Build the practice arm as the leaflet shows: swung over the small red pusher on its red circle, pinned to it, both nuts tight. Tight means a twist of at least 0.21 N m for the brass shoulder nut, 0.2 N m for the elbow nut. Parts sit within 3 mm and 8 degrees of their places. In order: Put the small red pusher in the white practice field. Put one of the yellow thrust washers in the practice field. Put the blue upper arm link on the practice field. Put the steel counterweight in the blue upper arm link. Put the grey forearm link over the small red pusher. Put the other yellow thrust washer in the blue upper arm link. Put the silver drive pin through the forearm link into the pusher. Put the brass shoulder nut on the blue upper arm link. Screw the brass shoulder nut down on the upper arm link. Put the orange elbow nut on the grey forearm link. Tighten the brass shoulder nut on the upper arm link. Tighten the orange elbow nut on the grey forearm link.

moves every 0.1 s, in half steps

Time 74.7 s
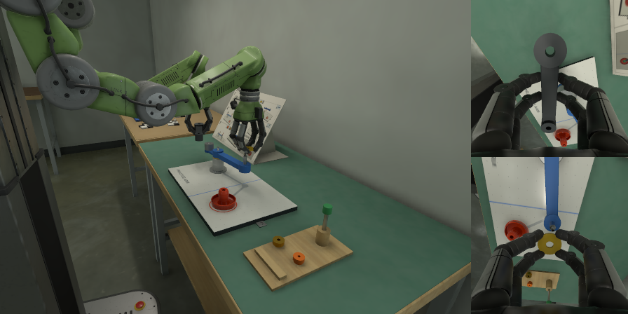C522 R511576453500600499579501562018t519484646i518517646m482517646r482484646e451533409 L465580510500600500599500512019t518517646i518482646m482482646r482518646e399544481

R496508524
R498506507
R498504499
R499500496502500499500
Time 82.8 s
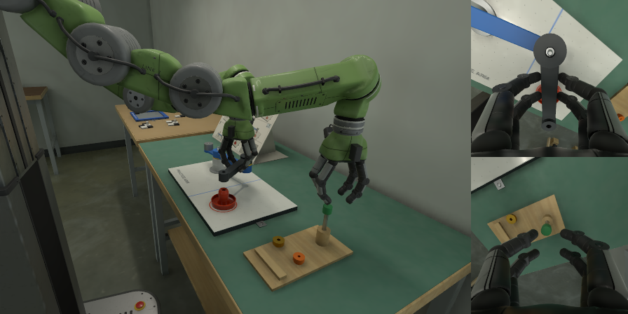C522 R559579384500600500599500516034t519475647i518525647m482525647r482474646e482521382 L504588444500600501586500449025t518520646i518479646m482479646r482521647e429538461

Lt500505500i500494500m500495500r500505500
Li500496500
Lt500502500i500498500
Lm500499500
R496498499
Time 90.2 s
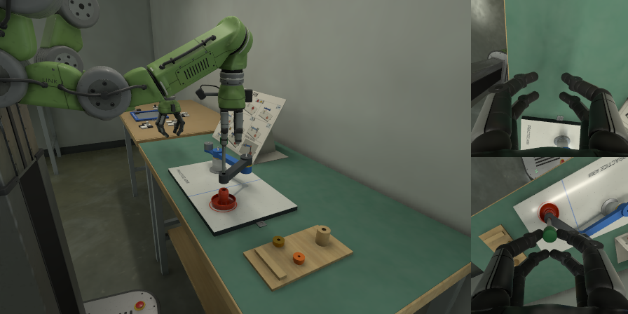C522 R499560425500600506492494600017t519484646i518518647m482508644r482492644e433525390 L429592539499600500581500559036t518526646i518474646m482474647r482526647e385550480

R499502496t500506498i499490497m500499500r500501500
R499504496
R497508497t500505498i499492497m500501500r500499500
R498510499i499494498m500503501r500497501
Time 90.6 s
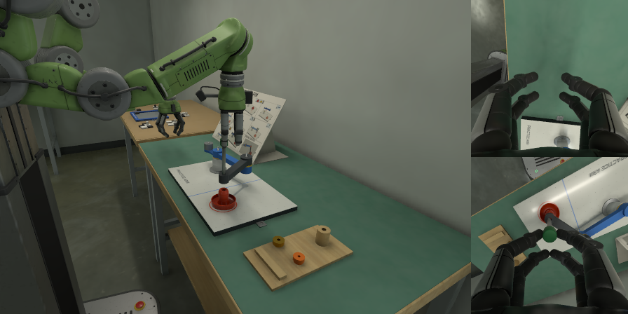C522 R499562424499600506492494600017t519484647i518517647m482508644r482492644e433525390 L430592539499600500581501559036t518526646i518474646m482474647r482526647e385550480

R498510499t500504499i499495498m500504501
R498508499i499495498
Ri499493498m500501500r500500501
Rt500505498i499492497m500498499r500501499
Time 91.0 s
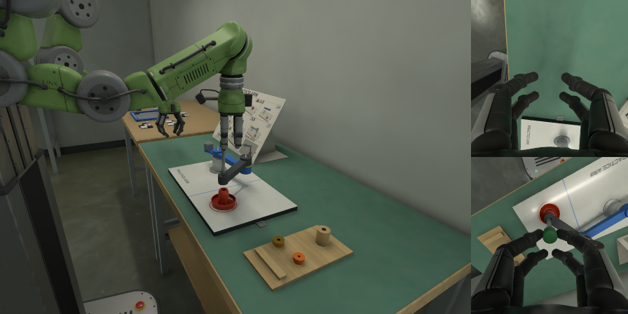C522 R498563424499600506492494600018t519484647i518518647m482511645r482489645e433527390 L429592539499600500581500559036t518526646i518474646m482474647r482526647e385550480

Ri499492497r500502499
Ri499492498
R498504499t500506497i499491497m500498499r500502499
R498510499t500508497i499489497m500496499r500503499
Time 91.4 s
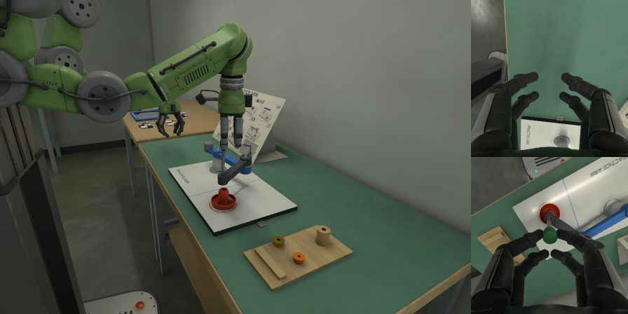C522 R498564424499600506492494600017t519485646i518518647m482509644r482492644e433527390 L430592539499600500581500559036t518526646i518474646m482474647r482526647e385550480

R498518499i499488496r500504499
R498528499t500510497i499485495m500494498r500506498
R498534499r500505498e493516496
R498534499t500504499i500494498m500498499r500502499e491514496
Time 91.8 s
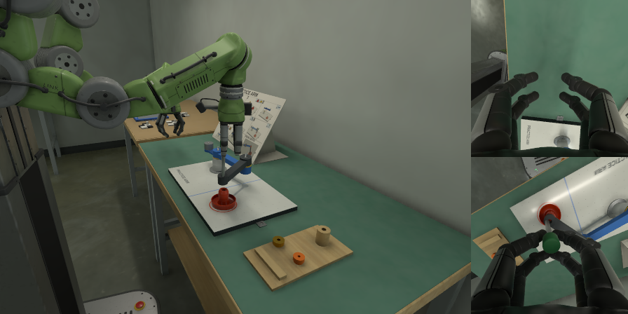C522 R498570424499600506492494600006t519490645i518511645m482507643r482494644e432530389 L430592539499600500581501559036t518526646i518474646m482474647r482526647e385550480

R496536499t500502500i500497500m500500501r500500501
R498534499t500501500i500499500m500502501r500498501
R498530501t499500500m500503501r500497501
R500526500i500499500m500503501r500497501
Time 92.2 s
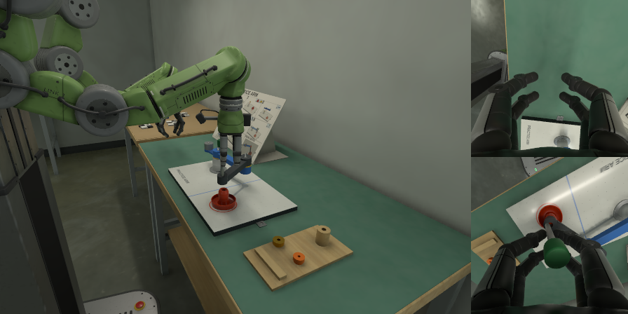C522 R498577425499600505492495600007t518489645i518511645m482509645r482491645e431534389 L430592539499600500581501559036t518526646i518474646m482474647r482526647e385551480

R500522500
R498520499t500496501i500503501m500505502r500495502
R498516499
R498512499i500503501r500496501
